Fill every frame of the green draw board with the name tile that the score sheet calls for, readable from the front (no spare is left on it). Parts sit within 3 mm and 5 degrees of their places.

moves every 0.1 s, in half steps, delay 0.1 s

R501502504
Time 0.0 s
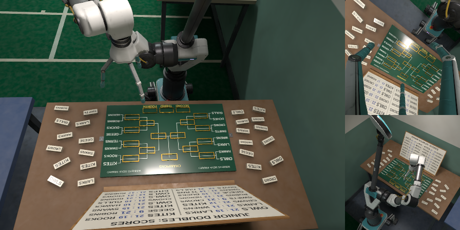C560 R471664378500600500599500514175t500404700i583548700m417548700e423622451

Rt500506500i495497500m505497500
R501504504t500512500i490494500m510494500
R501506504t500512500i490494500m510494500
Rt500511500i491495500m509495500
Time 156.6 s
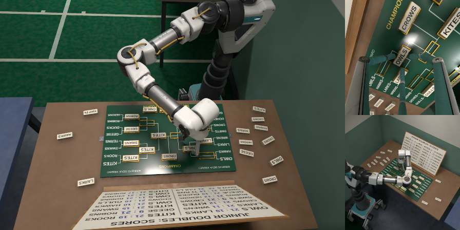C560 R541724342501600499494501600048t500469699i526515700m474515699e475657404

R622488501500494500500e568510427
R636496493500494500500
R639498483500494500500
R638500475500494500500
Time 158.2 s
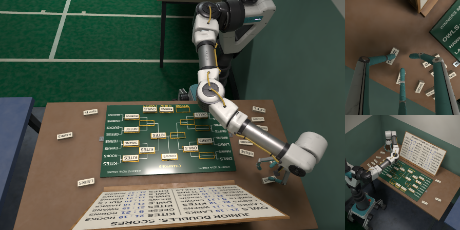C560 R622722311500600501480499598048t500469699i526515700m474515699e549656366

R524514480496498501500
R510512492
hold
R501502504
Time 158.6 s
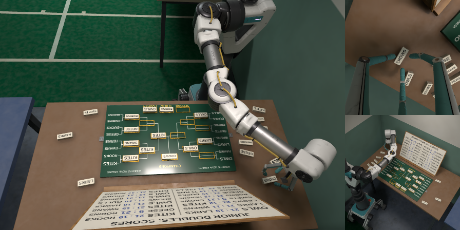C560 R626724307500600500479500598048t500469699i526515700m474515699e559655366

R502500506499500498500
hold
hold
hold
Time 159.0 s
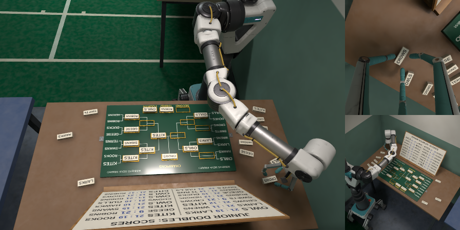C560 R627724307500600500479500598048t500469699i526515700m474515699e559656366

hold
hold
R500498504
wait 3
R497514503
R497528503501500502500
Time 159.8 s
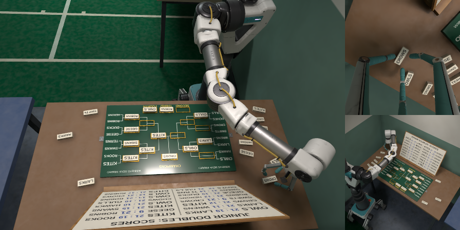C560 R626724307501600500479500598048t500469699i526515700m474515699e559656366

R495538504
R500536504
R500528504
R500520504
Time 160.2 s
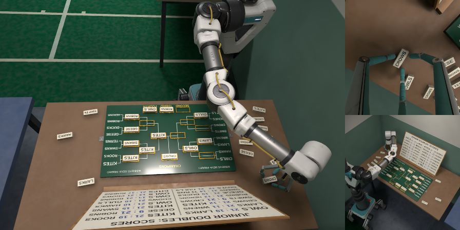C560 R626729307500600501479499598048t500469699i526515700m474515699e559658367

R501510504
hold
hold
hold
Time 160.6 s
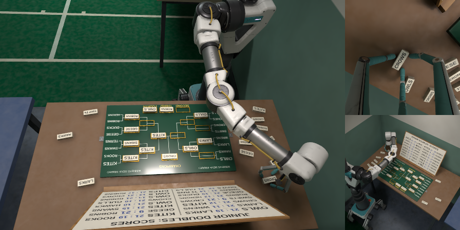C560 R626732307500600501479499598048t500469699i526515700m474515699e559659367

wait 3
Rt500505500i495497500m505497500
Rt500510500i490494500m509494500
Rt500511500i489494500m510494500
Rt500511500i491495500m510494500
Rt500502499i498498499m502498499
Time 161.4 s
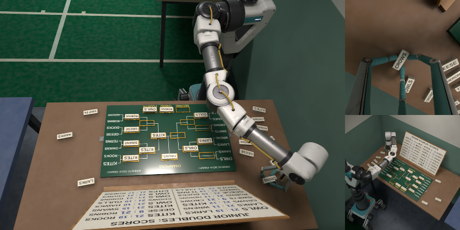C560 R626732307500600501479499598032t500477700i518511700m481511700e559659367

Rt500505498i494494497m505495497
R500492504t500505497i495494496
R500478504t500510498i493493498m507494498
R493460509i495494499m505494499
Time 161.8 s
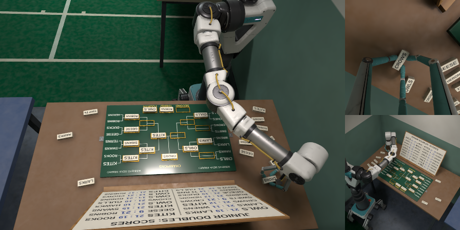C560 R626732307500600501479499598027t500477699i515510699m484510699e559659367

R478448521
R454450541500502500500t500509498i492494497m507495498
R427464562500504500500
R407480576500506500500
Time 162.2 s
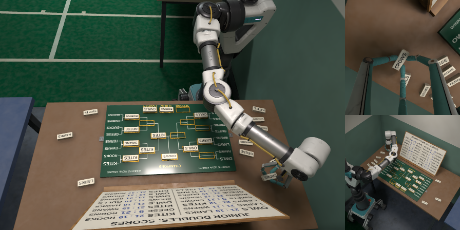C560 R623725310500600500479500598026t500478700i515510699m485510699e553657366

R396492582i498494499m502494499
R391496584500504500500
R390498582502506499500i500493499m501493499
R387500579503506501500
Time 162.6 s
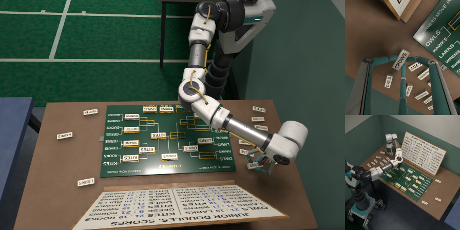C560 R606722322500600499482501598022t500478700i511510698m488510699e530659369

R385500576503506501500
R387498573i496495498m503496498
R384498572503506501500
R382498566
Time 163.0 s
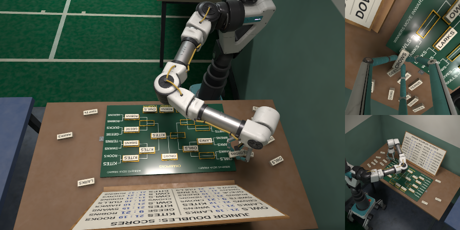C560 R586722335500600499485501599022t500477700i511509698m488509698e508660377

R381500564501506502500
R380500561500506500500
R378500555500506500500
R374500552
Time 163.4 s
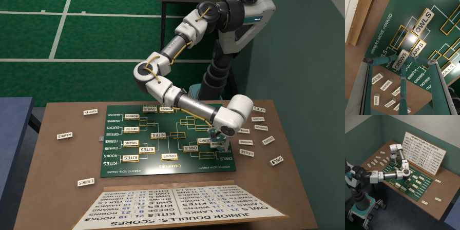C560 R566722345500600498489502599022t500478700i510510698m489510698e489659389

R373500548503504501500
R375498543501506502500
R376498539
R387500534500506500500
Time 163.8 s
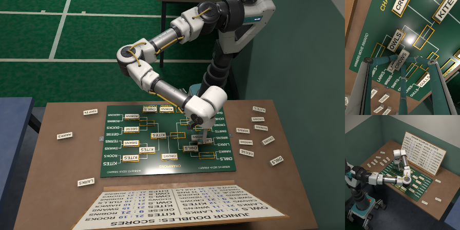C560 R545722353500600499492501600022t500478700i510510698m489510698e473655407

R401502527
R428504519
R457510510501502502500
R481512505
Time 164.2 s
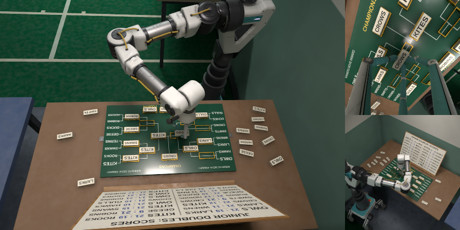C560 R527722358501600499494501600022t500478700i510510698m489510698e463651422

R494510502
hold
hold
hold
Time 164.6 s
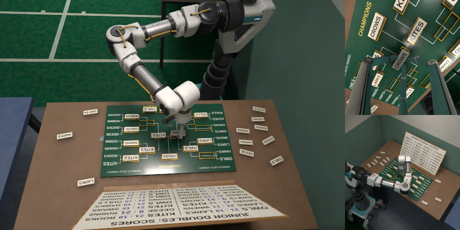C560 R524724358500600499495501600022t500478700i510510698m489510698e463650424

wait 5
R503500503
hold
hold
R503500501
hold
hold
R503508503500498500500
R503514503499498503500
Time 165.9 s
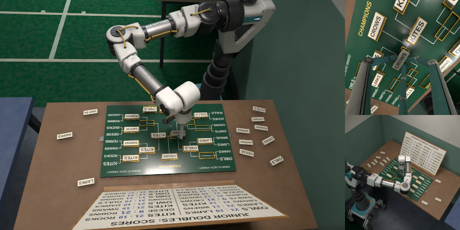C560 R524724358500600499495501600022t500478700i510510698m489510698e463650424

R503520501
R503518501i498493499
R503516501
R503514503i497494499
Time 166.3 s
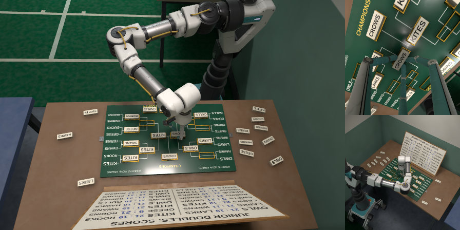C560 R524727358499600499494501600022t500478700i510510698m489510698e463651423

hold
hold
hold
hold
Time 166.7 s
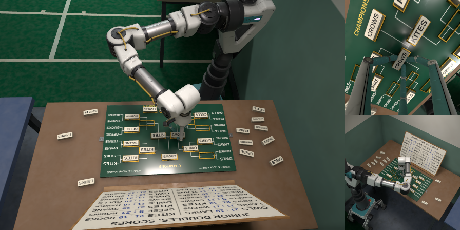C560 R524729358499600498494501600022t500478700i510510698m489510698e463651423

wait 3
Rt500504499i499497499m501497499
Rt500501500i500500501m500500501
Rt500499500i501500500m499501500
Rt500499500i502501500m498501500
Rt500498500i503501500m497501500
Rt500497500i503501500m497501500
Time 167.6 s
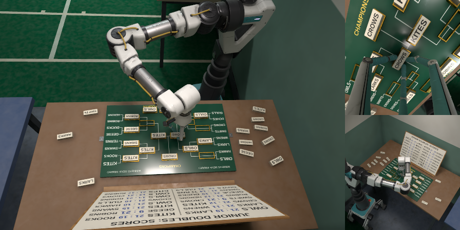C560 R524729358499600498494501600025t500476700i511511699m488511698e463651423

Rt500492500i513505501m490504501
R501500502t500494500i516506501m489504501
Rt500498499i515505500m490503501
Ri505501500
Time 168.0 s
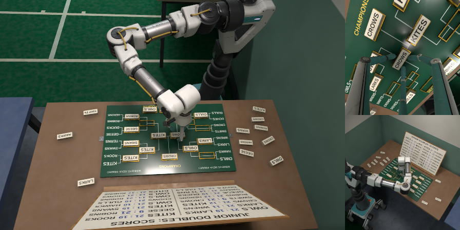C560 R524729358499600498494501600043t500469700i523515699m479515699e463651423

Ri499499500
Rm499500500
Ri498499500
hold
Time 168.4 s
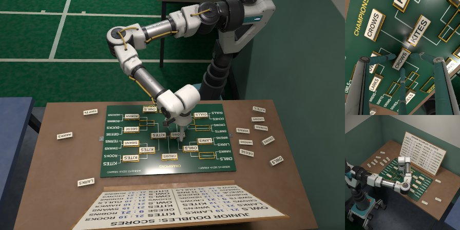C560 R524729358499600498494501600048t500470699i526516699m474516699e463651423

hold
R503486503
R508472503
R530462506
R559462510500502500500
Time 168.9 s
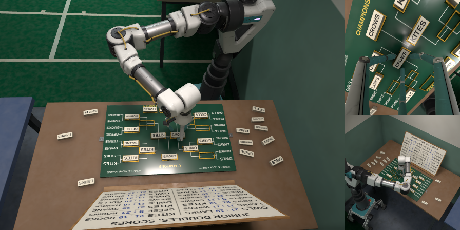C560 R525726358499600498494501600048t500470699i526516699m474516699e463651423

R593474514502504499500e532514439
R620486517502506499500
R636496519502508499500
R640498519500508500500
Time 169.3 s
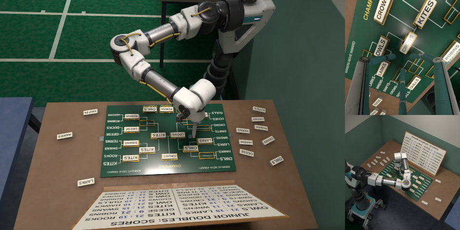C560 R540722360499600499496501600048t500470699i526516699m474516699e467653415

R641500521500508500500
R641498521500508500500
R641500521499508498500e589526413
R640500519499508498500e597522416
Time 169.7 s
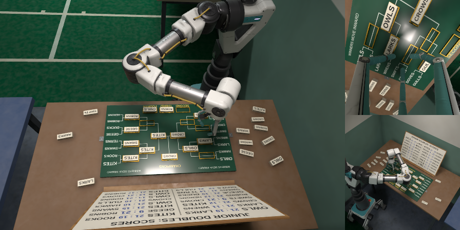C560 R563722363499600499501501600048t500470699i526516699m474516699e481658397

R641500521501508497500e601518421
R641500521502508499500
R641498521502508499500
R641500521500508500500
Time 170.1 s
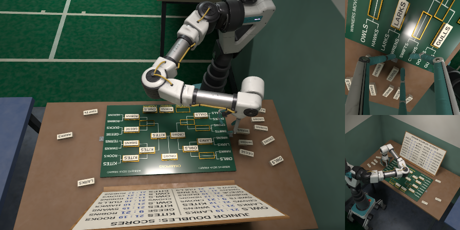C560 R587722366499600500506500600048t500470699i526516699m474516699e499661382

R641498521499508498500
R639500522499508498500
R636500521499506498500
R630500521499506498500
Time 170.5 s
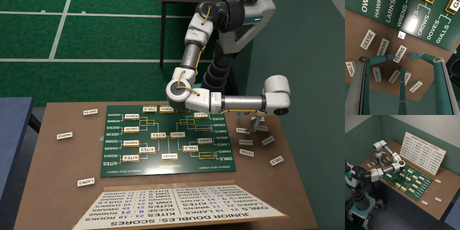C560 R610722369499600500511500599048t500470699i526516699m474516699e522664372

R616500518499506498500
R596502515499506498500
R564510510
R534516506
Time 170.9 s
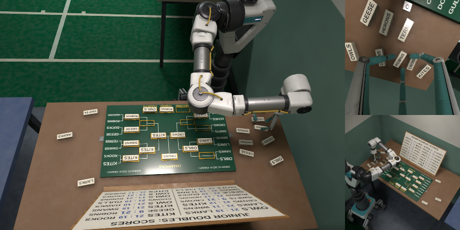C560 R629722371500600500514500599048t500470699i526516699m474516699e542665368

R514514503
hold
hold
hold
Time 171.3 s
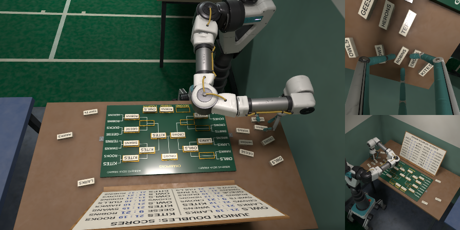C560 R632724371500600500514500599048t500470699i526516699m474516699e546666368

hold
R501500504
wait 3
R499516503
R499530503501502502500
R496538501
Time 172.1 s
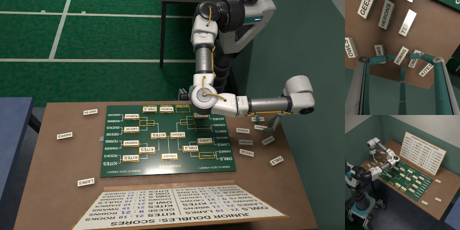C560 R632725371500600500514500599048t500470699i526516699m474516699e545666368

R499534503
R501526502
R501520504
R503512501
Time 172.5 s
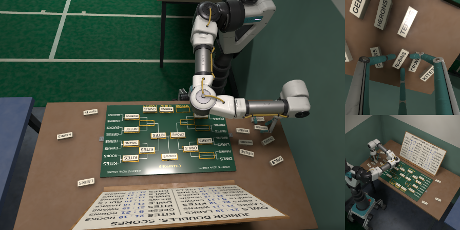C560 R631731371500600500515500599048t500470699i526516699m474516699e545669368

hold
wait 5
Rt500505500i496497500m504497500
Rt500510500i491494500m509494500
Rt500511500i490494500m510494500
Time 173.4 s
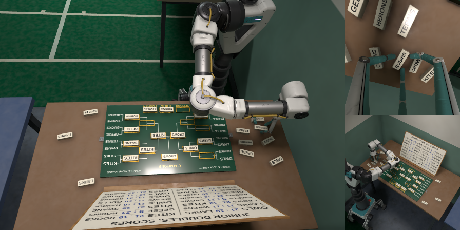C560 R631732371500600500515500599046t500471699i525515699m475515699e545670368

Rt500511500i490494500m510494500
Rt500502499i498498499m502498499
R501502504t500505497i495495497m505495497
R501494504t500506497
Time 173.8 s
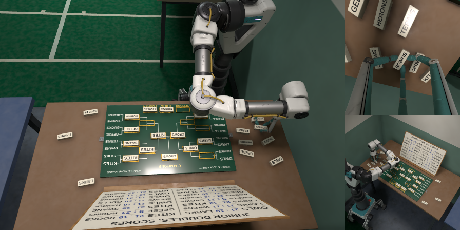C560 R631732371500600500515500599029t500478700i517511700m483511700e545670368

R501478504t500510498i493494498m507493498
R490460502i496494499m504494499
R471448502500498500500
R437450503
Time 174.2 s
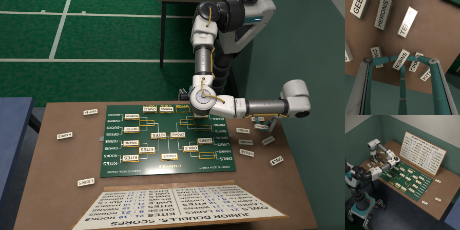C560 R631729371500600500515500599027t500478699i515511699m485511699e545668368

R401464505500496500500t500509498i496493498m504493498
R375482505500494500500
R363494505500494500500
R361498506500494500500i497493498m503493498
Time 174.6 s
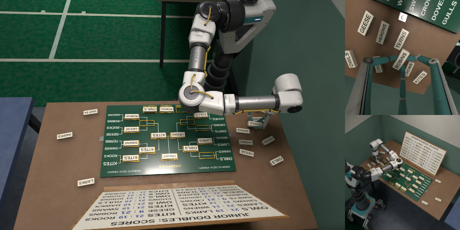C560 R617722372500600500513500599027t500478700i516510699m485510699e531665370

R361498506501494502500
R361498506501494502500i493495498m507495498
R361500506501494502500
R361500506501494502500e356472593
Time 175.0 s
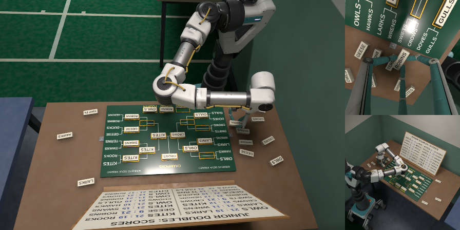C560 R593722372501600500510500600027t500478700i515510699m485510699e507664378

R361500506499494503500i497494498m504493498e362470604
R361500506498494501500i496495498m504494498
R361500506501494502500
R360500504501494502500
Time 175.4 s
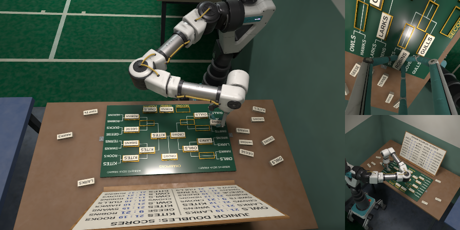C560 R569722372500600499506501600024t500478700i513511698m487511698e484659394

R360498504501494502500
R360498504
R361498506498494501500
R361500506
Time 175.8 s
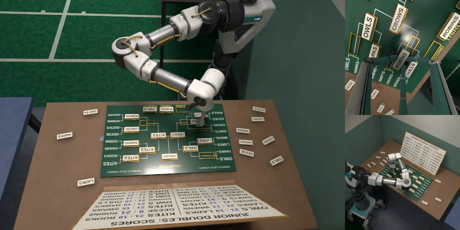C560 R545722373500600500503500600024t500478700i513511698m487511698e467653415

R360500504498494501500
R360500504499494503500
R360498504
R361498506498494501500e483468596
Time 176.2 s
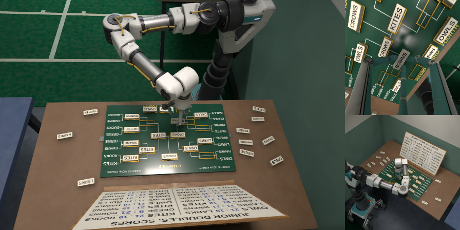C560 R521722373500600499499501600024t500478700i513511698m487511698e458644437

R365498504500494500500e488470586
R376500506e493480567
R394502504498496501500
R422504504
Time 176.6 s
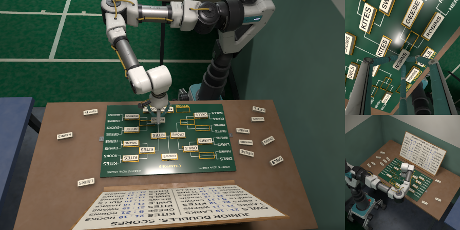C560 R498722374500600499496501600024t500478700i513511698m487511698e455638454

R452510503499498503500
R478514504
Ri497494498
hold
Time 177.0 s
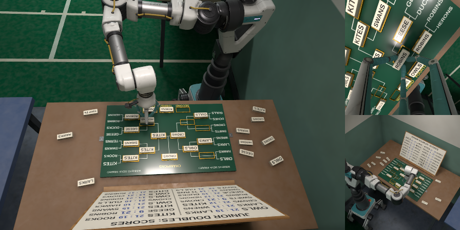C560 R487724374500600499495501600024t500478700i513511698m487511698e455636459

hold
R503500501
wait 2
R503500501499500498500
hold
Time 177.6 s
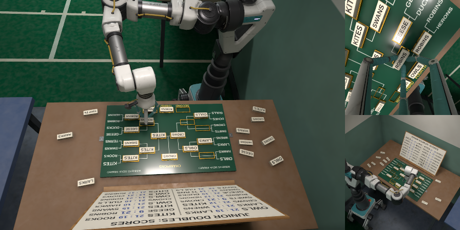C560 R487724374499600499495501600024t500478700i513511698m487511698e455636459

hold
R501498504
hold
hold
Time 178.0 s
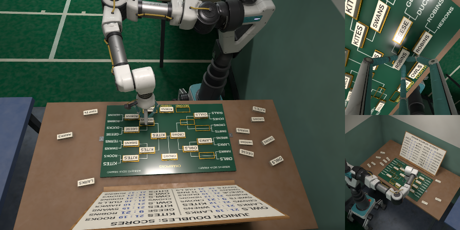C560 R487724374500600498495502600024t500478700i513511698m487511698e455636459

hold
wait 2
R504504499501498502500
R504508499
R504510499
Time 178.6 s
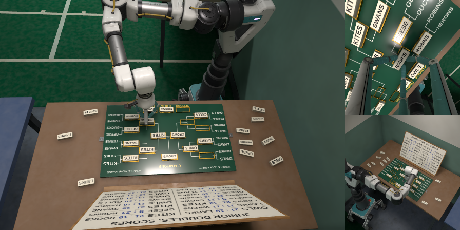C560 R487724374500600499494501600024t500478700i513511698m487511698e455636459

R503512501498498501500
R503512501
R501514504
R501514502500500500500
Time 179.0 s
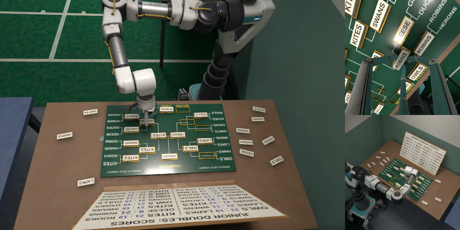C560 R487727373500600498493502600024t500478700i513511698m487511698e455636458

R501514504
hold
R503504503
hold
